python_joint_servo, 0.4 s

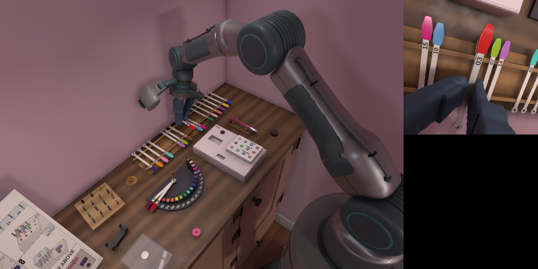R joints 9 49 74 15 59 -17, 696 -50 69, 1 22 -97, 1 97 22, 7. Torso joints 217. Camera 112 413 768, 49 -48 -73, -74 -67 -6
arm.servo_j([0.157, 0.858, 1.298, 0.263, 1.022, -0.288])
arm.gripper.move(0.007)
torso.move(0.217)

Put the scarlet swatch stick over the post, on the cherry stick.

arm.servo_j([0.050, 0.592, 1.626, 0.252, 0.856, 0.170])
arm.gripper.move(0.004)
